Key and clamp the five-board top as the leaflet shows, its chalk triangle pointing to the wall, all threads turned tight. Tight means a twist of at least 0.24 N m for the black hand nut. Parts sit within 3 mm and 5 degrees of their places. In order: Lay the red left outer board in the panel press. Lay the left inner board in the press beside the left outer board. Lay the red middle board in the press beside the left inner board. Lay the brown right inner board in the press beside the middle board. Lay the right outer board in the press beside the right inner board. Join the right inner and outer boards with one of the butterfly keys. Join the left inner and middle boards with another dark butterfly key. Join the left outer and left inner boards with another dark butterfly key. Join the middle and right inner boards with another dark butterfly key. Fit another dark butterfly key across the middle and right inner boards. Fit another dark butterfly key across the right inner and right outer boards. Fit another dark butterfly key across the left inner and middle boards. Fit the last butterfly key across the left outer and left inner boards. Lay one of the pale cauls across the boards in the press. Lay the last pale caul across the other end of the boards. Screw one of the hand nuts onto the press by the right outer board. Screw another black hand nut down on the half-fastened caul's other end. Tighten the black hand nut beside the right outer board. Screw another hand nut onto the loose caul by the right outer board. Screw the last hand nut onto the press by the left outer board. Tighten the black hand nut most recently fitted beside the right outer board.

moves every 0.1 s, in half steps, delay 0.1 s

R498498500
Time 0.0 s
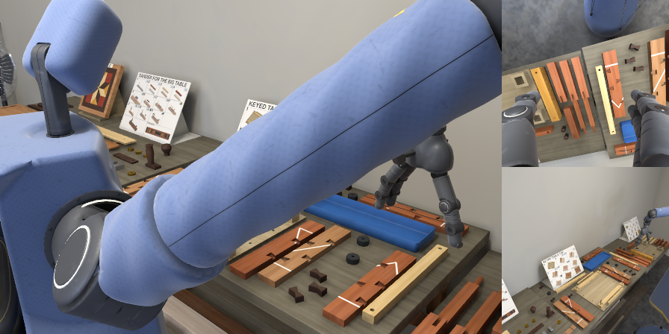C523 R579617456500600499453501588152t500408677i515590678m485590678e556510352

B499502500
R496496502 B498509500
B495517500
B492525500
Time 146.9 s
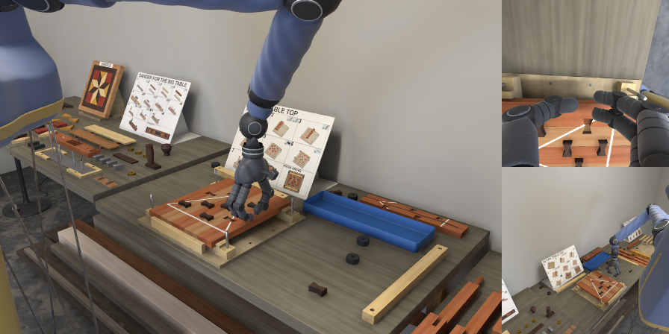C523 R501663544497600495431494428022t500477659i515522661m485521661e524506470

R567512399504502498500
R567514397504502496500e479458438
R565516397504500496500
R565518399
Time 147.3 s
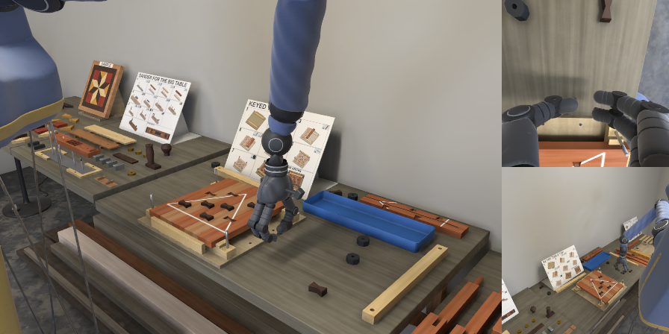C523 R516667522498600497431497428022t500477659i515522661m485521661e519496457

R565522397502500498500
R563524403504500496500
R559522407
R551520415
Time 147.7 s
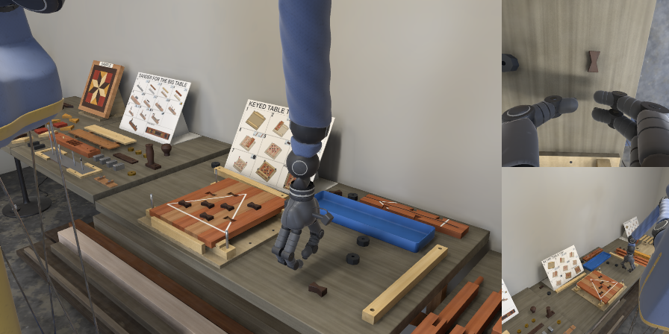C523 R532674498499600498431498428022t500477659i515522661m485521661e516490452

R537514437502500498500e498500496
R522506464e498506494
R508500484
R500498494
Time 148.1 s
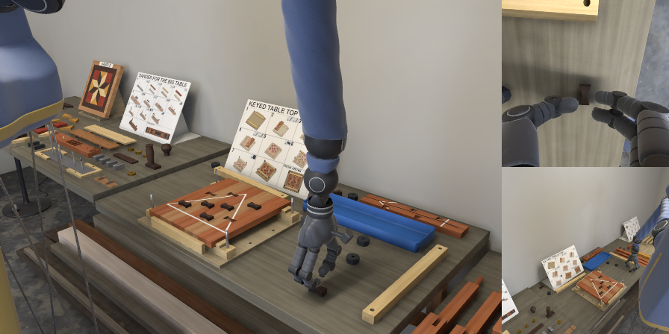C523 R536676491500600500430500428022t500477659i515522661m485521661e516489450

hold
hold
R498510500
R498524500
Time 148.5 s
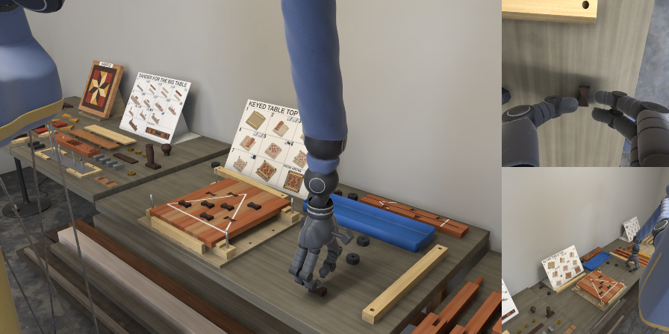C523 R536677490500600499430500428022t500477659i515522661m485521661e516490451

R498528500
R496524500t500504500i500495500m500495500
R498512500t500505500i500494500
Rm500494500
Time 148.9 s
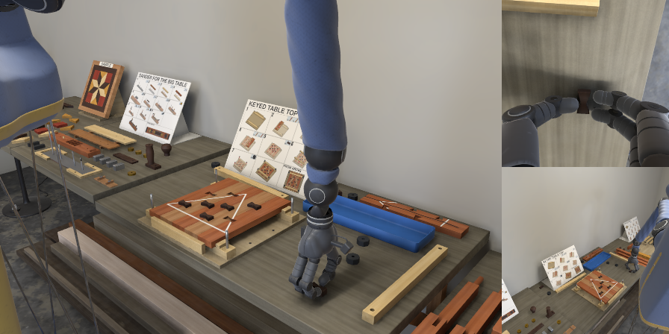C523 R536683491500600499430500428016t500480659i515519661m485518661e518494454

Rt500504500i500494499m500495499
Rt500503500
Rt500499499i500499499m500499499
Rt500506495i500494496m500495497
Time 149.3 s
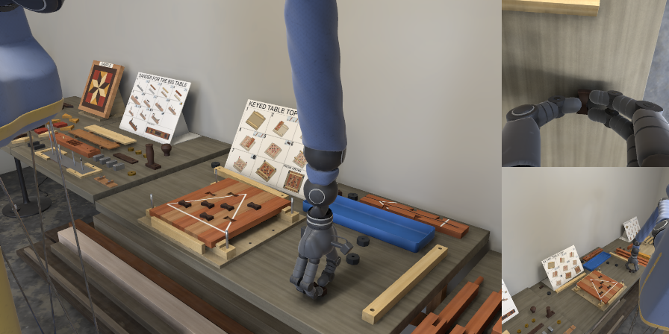C523 R536683491500600499430500428011t500481659i515515660m485515660e518494454

Rt500512492i500489494m500490495
Rt500516490i500487493m500487493
Rt500515491i500488494m500488494
Rt500513492i500489495m500490495
Rt500512493i500491496m500491496
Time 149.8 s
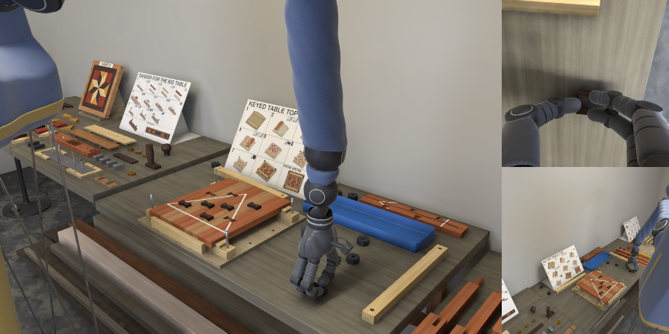C523 R536683491500600499430500428011t500481659i515515660m485514660e518494454

Rt500511493
R496496500t500510494i500492496m500492496
R494484502
R490472510i500493497m500493497
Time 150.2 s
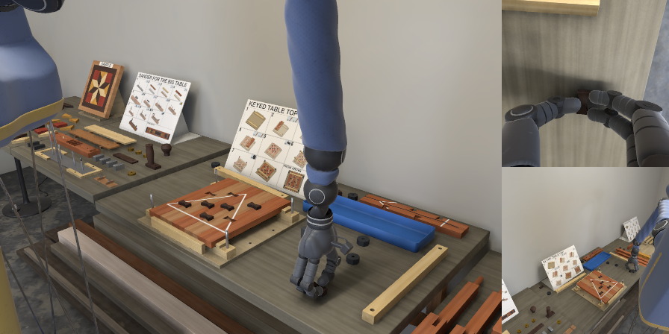C523 R536682491500600499430500428011t500481659i515515660m485514660e517493454

R474460528t500509495
R459450549502500498500
R441452571
R429460585t500510494i500492496m500492496
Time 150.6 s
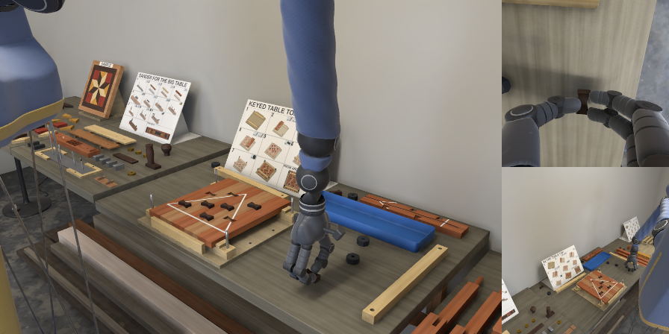C523 R530673499501600500431501428010t500481659i515515661m485514660e516489451

R425464593t500511494i500491496
R423466595t500511493m500491495e510524518
R423470593500498500500e512532524
R423474593m500492496e516536534
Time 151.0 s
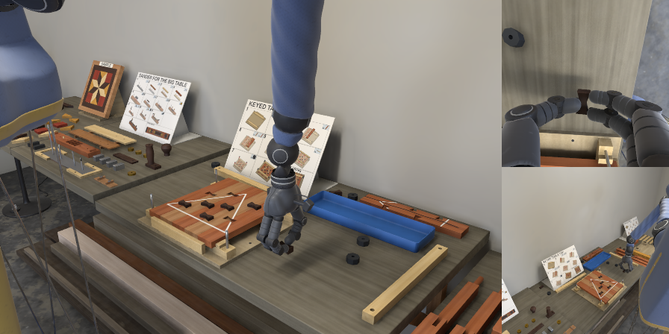C523 R513666519502600500431502428010t500481659i515515661m485514660e517493454

R421478593i500492496
R419482597502500500500t500510494
R419492595t500509495i500493497m500493497
R421500593t500507495i500495497m500494497
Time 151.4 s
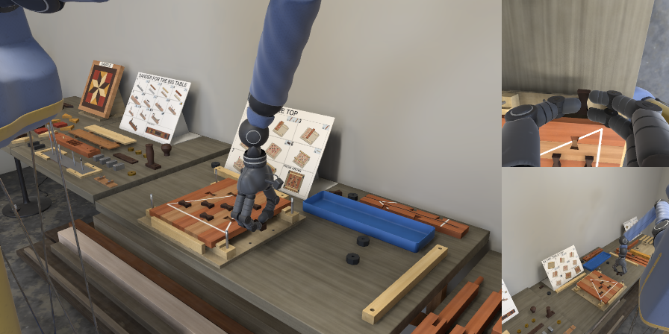C523 R497662540503600502431503427010t500481659i515515661m485514660e522503466

R427508585
R437512575m500495497
R457512551
R472508528
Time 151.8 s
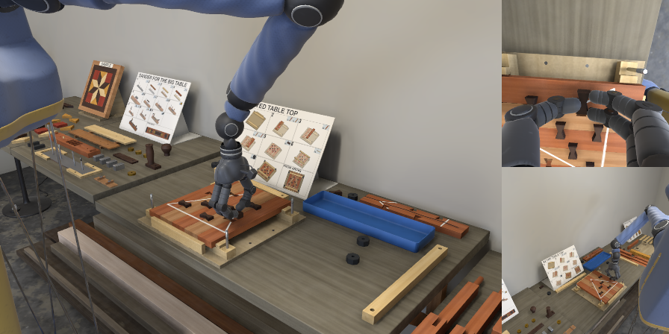C523 R482664558503600502431503427011t500481659i515515661m485514660e526516482

R486504510t500508495i500494497m500494497
R494500502t500509495
Rm500493497
hold
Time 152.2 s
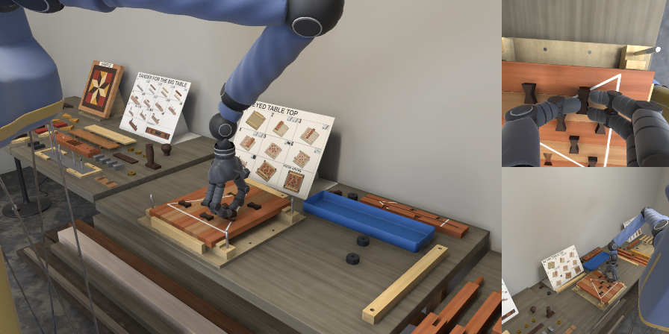C523 R480665561502600501431503427011t500481659i515515661m485514660e526517484

R498498498
R498506498500498500500
R498514498498496502500
R498516498
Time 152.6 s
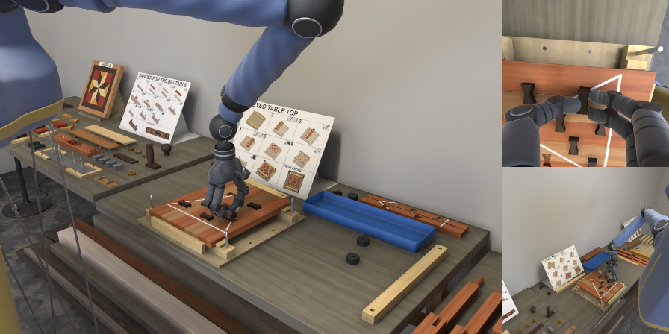C523 R480667561502600501433502426011t500481659i515515661m485514660e526518485

R498512498
R496510498
R498508500
R498504500
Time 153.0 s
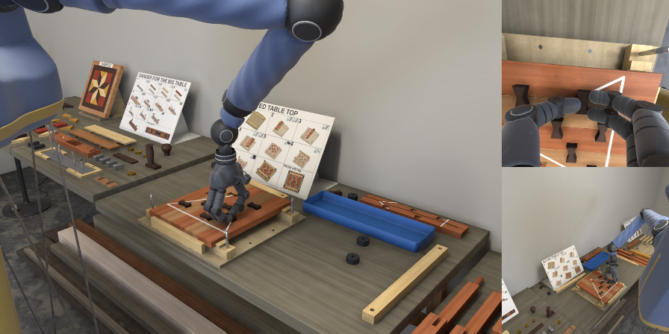C523 R480670561501600500433501426011t500481659i515515661m485514660e526520486

hold
Rm500493496
Rt500508495
Rt500506496i500496498m500495497
Rt500502499i500498499m500498499
Rt500499500i500501500m500501500
Rt500498500i500502500m500502500
Rt500496500i500504500m500504500
Rt500495500i500505500m500505500
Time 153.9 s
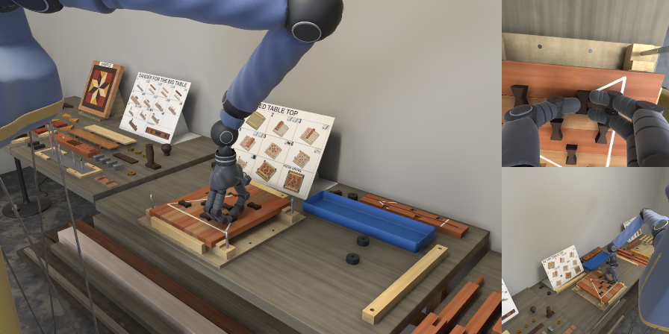C523 R480671561501600501433501426014t500479659i515517661m485516660e526520486

Rt500497500i500505500m500506500
hold
hold
hold
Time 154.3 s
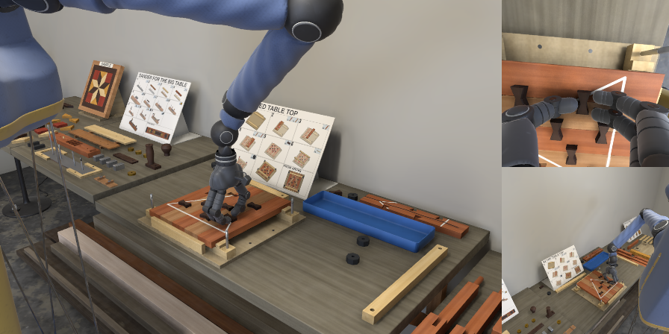C523 R480671561501600501433501426023t500476659i515521661m485521660e526520486

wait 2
R502484500500504500500t500501500
R508472504500510500500
R524462510498524500500
R542458517498540500500
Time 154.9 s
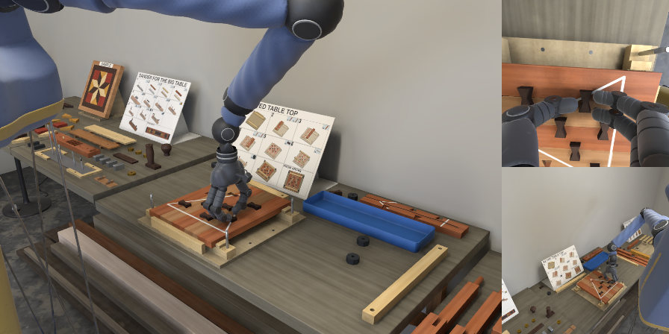C523 R483666562501600500426501433022t500477659i515521661m485522660e526517484

R562462525496556500500
R576470531494570500500e504484508
R582476535494574502500
R585478537496576502500
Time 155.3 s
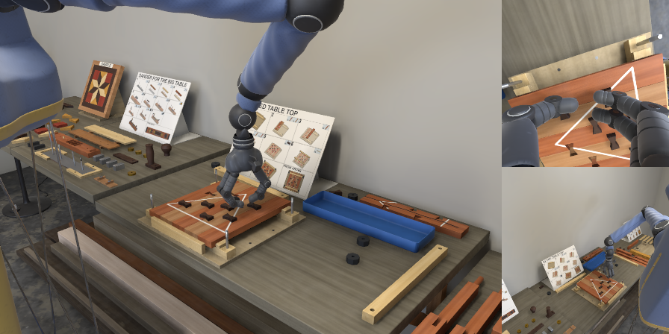C523 R497660567500600497405499470022t500477659i515521661m485522660e527514485

R584482533496576502500
R586482533496576502500
R584486533496576502500
R584494533496576502500
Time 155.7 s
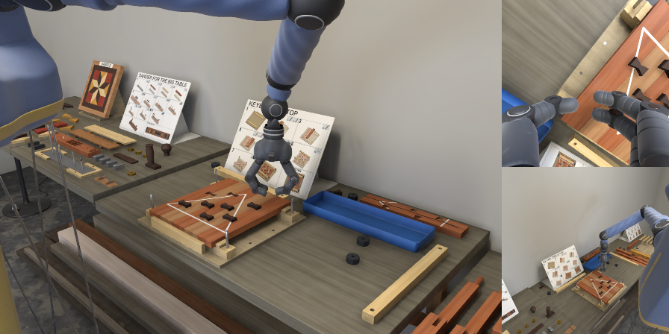C523 R517656575495600496404496529022t500477659i515521661m485522660e527514487

R584506533498576502500
R584516533498574502500
R584528531498572504500
R585536537500568502500e501528546
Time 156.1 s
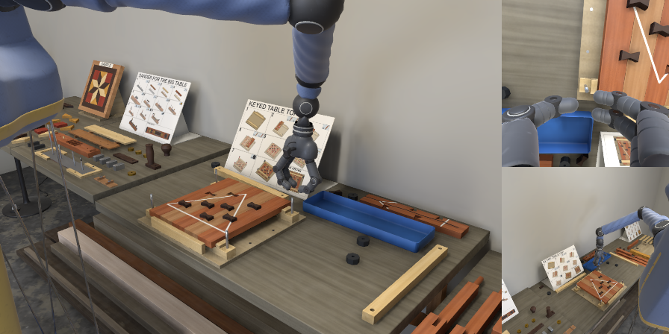C523 R536659583489599498437495577022t500477659i515521661m485522660e527519495

R583534545502554500500e501532556
R583526559502540500500e499538574
R579516569502520500500
R579510581500506498500
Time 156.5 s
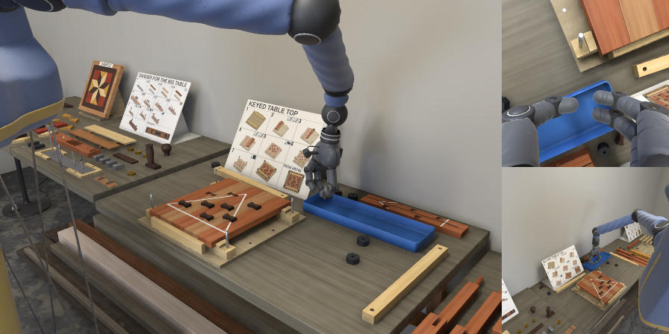C523 R555667594486599502470494595022t500477659i515521661m485522660e527526510

R577512583500500496500
R573516581
R557520575
R535524570
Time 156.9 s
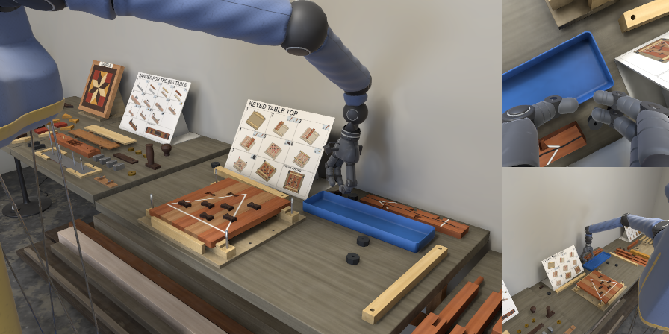C523 R572671612486599503472493596022t500477659i515521661m485522660e523536537

R509518558
R485512546
R476506528
R478502516
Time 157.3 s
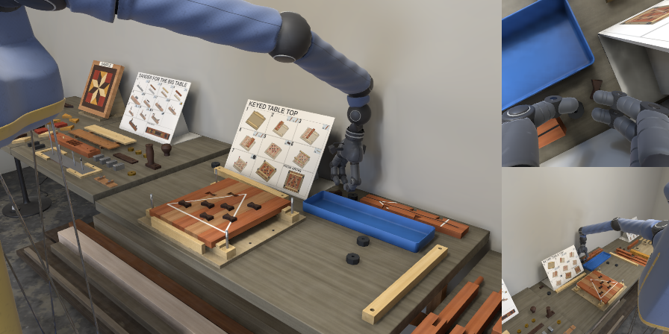C523 R574675625487599503472494596022t500477659i515521661m485522660e518540550

R488498506
hold
hold
hold
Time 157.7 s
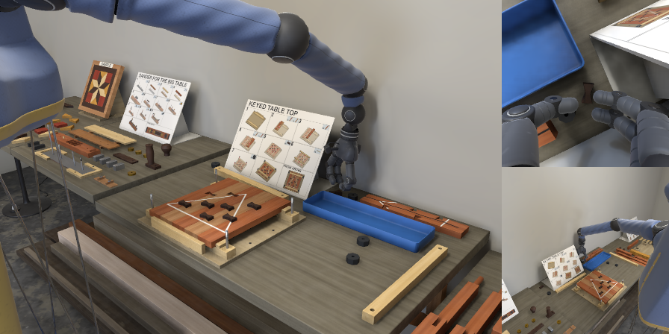C523 R572676627487599503471494596022t500477659i515521661m485522660e518540550

hold
hold
R494496496
R494496494
hold
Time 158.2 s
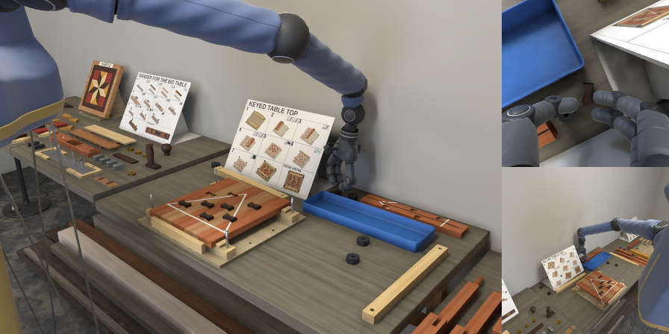C523 R572676626488599503471494596022t500477659i515521661m485522660e518540549

hold
hold
R490500502
R486506504500502500500
R484510504
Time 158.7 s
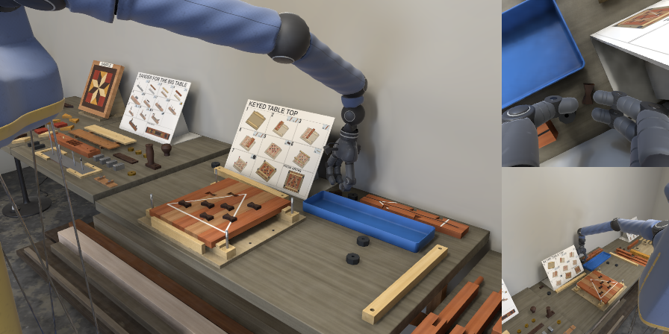C523 R571677627487599503472494596022t500477659i515521661m485522660e518541549

R484510504
R488514502
R494518498t500504500i500495500m500495500
R496510498t500505500i500494500
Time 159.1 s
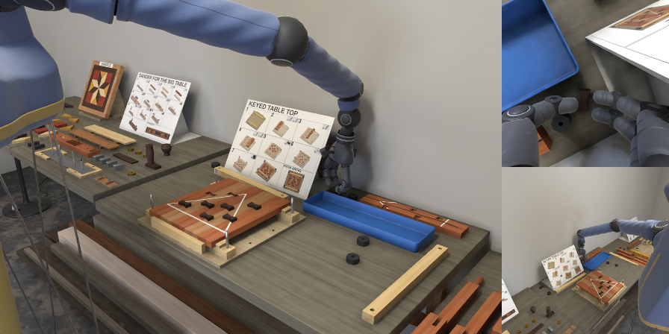C523 R569680628487599503472494596022t500477659i515521661m485522660e517543551

Rm500495500
R496496498t500504500i500495500m500495500
Rt500503500m500496500
Rt500500499i500499500m500499500
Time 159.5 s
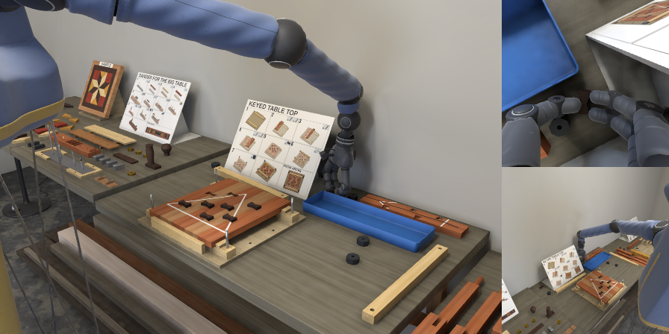C523 R569682628487599503472494596011t500482659i515515661m485516661e516544551

Rt500505496i500494496m500495497
Rt500511492i500489493m500490494
Rt500514491i500487492m500489493
Rt500513493i500489495m500489494
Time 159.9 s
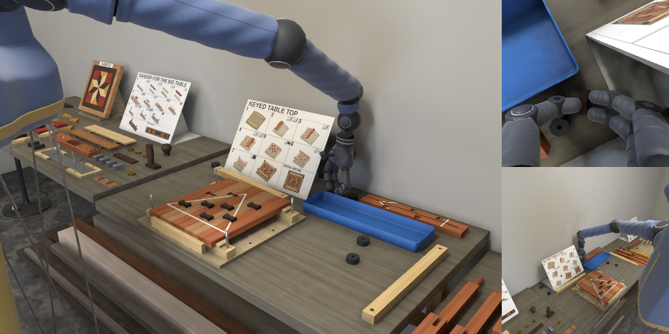C523 R569682628487599503472494596000t500488655i515509657m485510658e516544551

Rt500495506i500506505m500505504
Rt500492506
Rt500493505
Rt500496503m500505503
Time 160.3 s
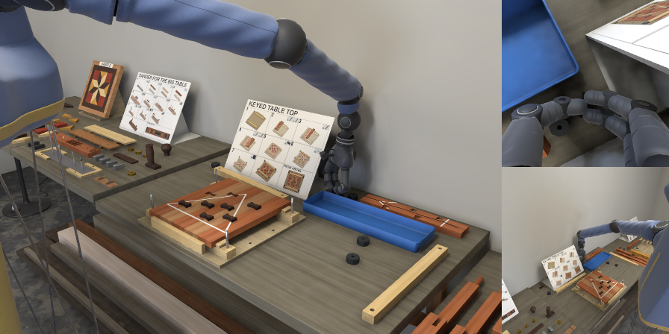C523 R569681628487599503472494596000t500488656i515511660m485510659e516544551

Rt500497503m500502501
R496496498t500496503i500501500
Rt500494503i500503500m500502500
Rt500486504i500509500m500508500
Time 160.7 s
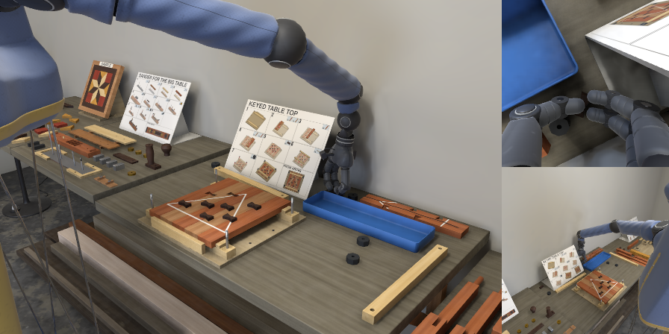C523 R569681628487599503472494596004t500487658i515513660m485513660e516544551

Rt500485503m500508500
Rt500485503
Rt500494500
Rt500503499
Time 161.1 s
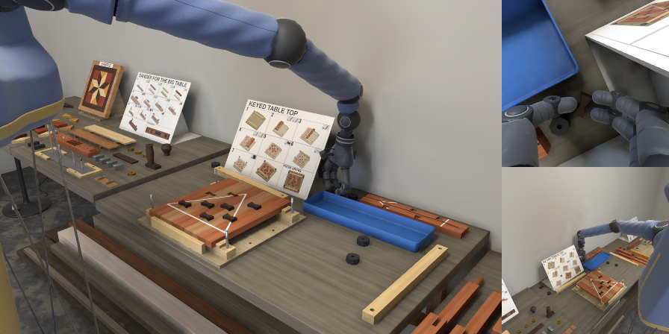C523 R569681628487599503472494596027t500472661i515521660m485521660e516544551

R496494498t500506499
Rt500505499
R496494498
R496484498
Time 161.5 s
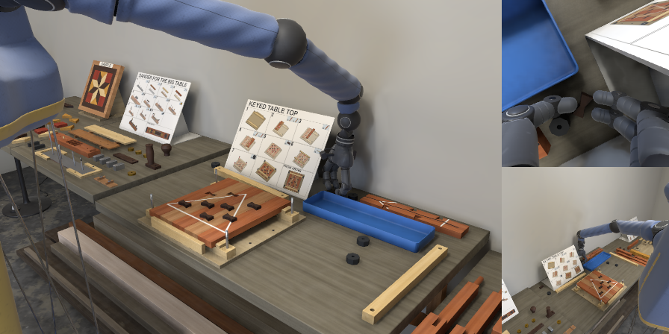C523 R569681628487599503472494596022t500477659i515521660m485521660e516544551

R496470498
R498462498
R498462498
R496474498
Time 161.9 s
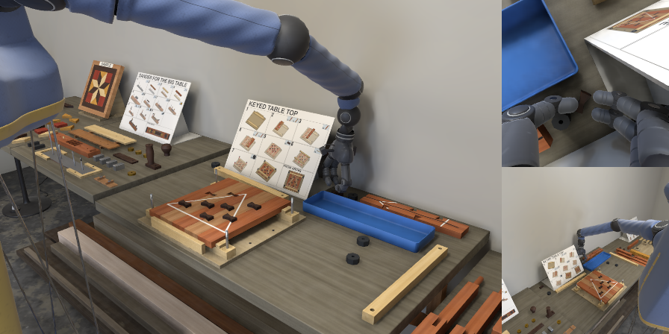C523 R569676628488599503472494596022t500477659i515521660m485521660e519540548

hold
R496496498
hold
hold
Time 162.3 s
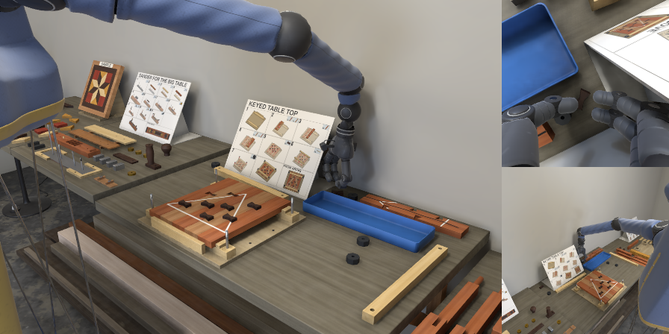C523 R569674628488599503472494596022t500477659i515521660m485521660e519539547

hold
hold
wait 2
R502506498500508496500t500496500i500504500m500504500
R506514496500516492500
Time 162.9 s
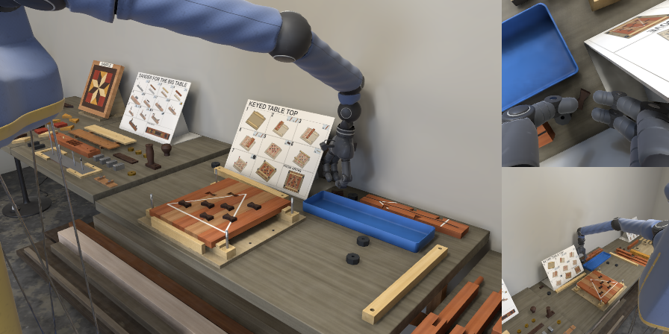C523 R569674628488599503473494596022t500477659i515521660m485521660e519540547

R506516494500520490500
R506514496502518490500
R498516498502512494500
R492516502
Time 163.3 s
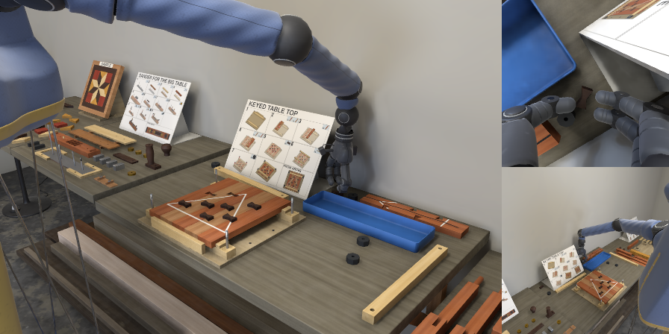C523 R571679627495600504486495599029t500473659i515525660m485525660e519542544

R492514502
R496512498t500506500i500495500m500495500
R498506498t500512500i500488500m500488500
Rt500506498i500496498m500496498
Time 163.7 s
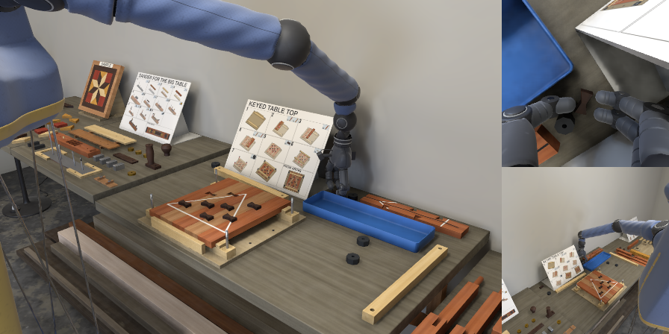C523 R571682628495600504486495599025t500476659i515523661m485523661e518544545

R496496498t500501499i500497499m500497499
Rt500501500i500496500m500496500
Rt500501501i500496501m500496501
Rt500503500i500496500m500496500
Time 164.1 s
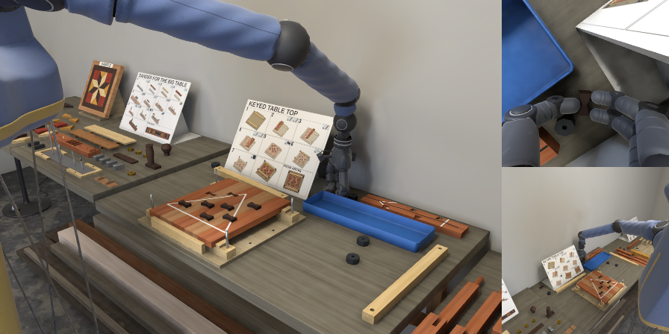C523 R571683628495600504486495599013t500481658i515517660m485517660e518544545

Rt500501499i500499499m500499499
Rt500508495i500494496m500494496
Rt500515491i500488493m500489493
Rt500518489i500485492m500486493
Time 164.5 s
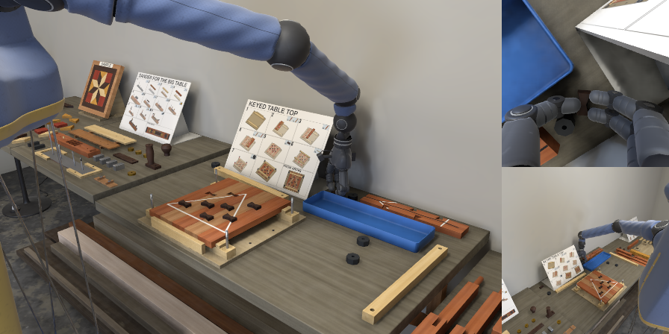C523 R571683628495600504486495599011t500482658i515516660m485514659e518544545

Rm500487493
Rt500516491i500486494m500489495
Rt500512493i500489495m500492496
hold
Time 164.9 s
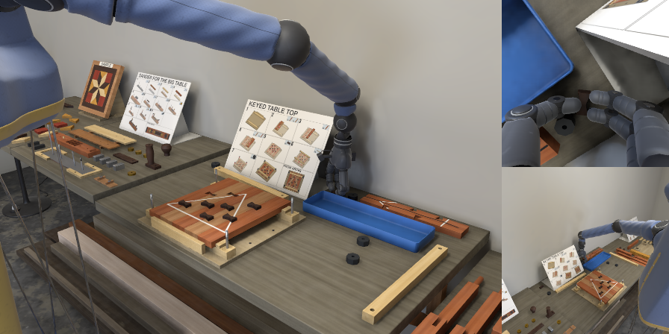C523 R571682628495600504486495599010t500482659i515516660m485514660e518544545

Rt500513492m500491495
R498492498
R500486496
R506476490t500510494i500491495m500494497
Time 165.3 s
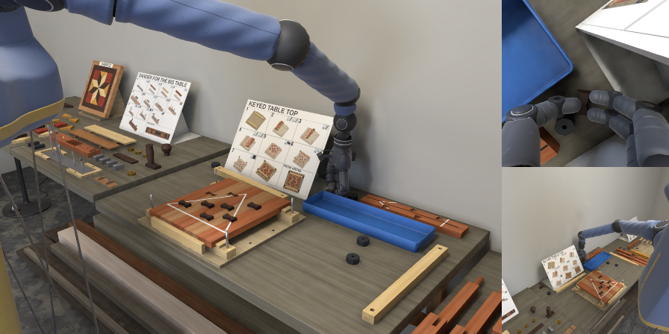C523 R571682628495600504486495599010t500482659i515516660m485514660e518544545

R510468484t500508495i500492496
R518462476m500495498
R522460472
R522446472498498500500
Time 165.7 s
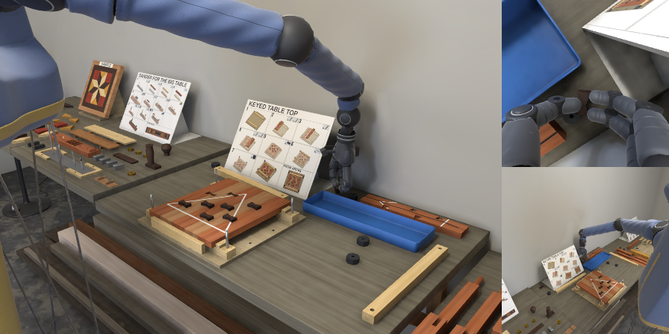C523 R575675624495600505486495599010t500482659i515516660m485514660e521539540

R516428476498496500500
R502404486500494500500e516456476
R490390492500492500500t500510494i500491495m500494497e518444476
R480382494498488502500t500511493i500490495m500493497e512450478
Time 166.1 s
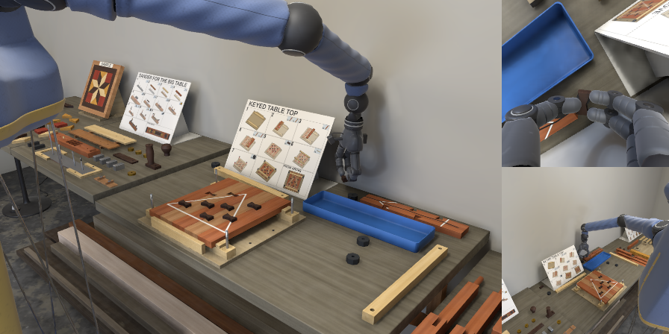C523 R577658620496600504483495598010t500482659i515516660m485514660e525528530

R472388496498484502500e510458482
R454412495498472502500
R432440491498456502500
R410474487496442502500
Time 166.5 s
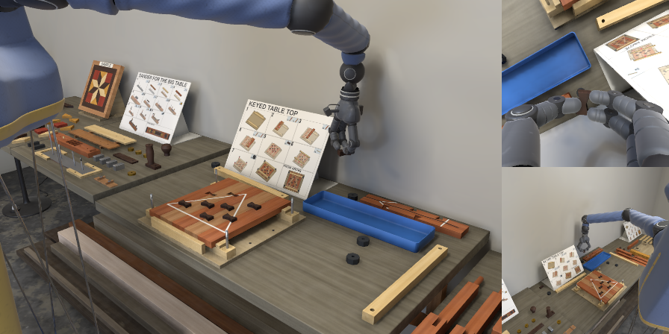C523 R569637618495600503465496594010t500482659i515516661m485514660e528519521

R394500483496432500500
R386516484498426500500
R384524480498424500500
R384530480496424500500
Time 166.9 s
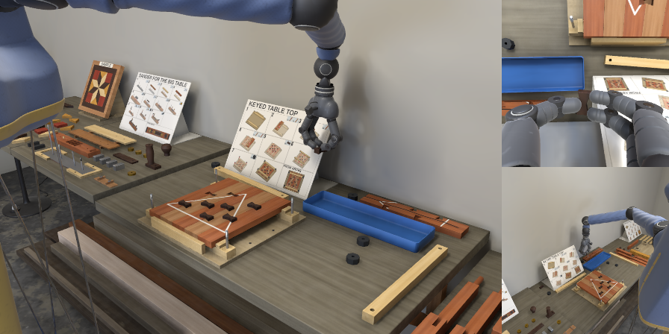C523 R547638615497600499422498563010t500482659i515516661m485514660e528518515

R384534482496426500500
R382536482498426500500e498510508
R386536480500426500500e498510510
R386538480500426500500e498512510
